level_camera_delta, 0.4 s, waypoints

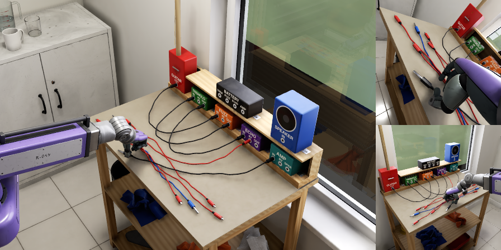R -213 1188 1391, -3 100 1, 38 0 93, 6, tips 18 30 103, 18 66 105, 7 36 87, -9 31 78, -18 33 70. Base. Camera 2053, 0 61 80, 100 0 0

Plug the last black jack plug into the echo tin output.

R492507504500501500499t500501500i500500500m499500500r500500500l500500500
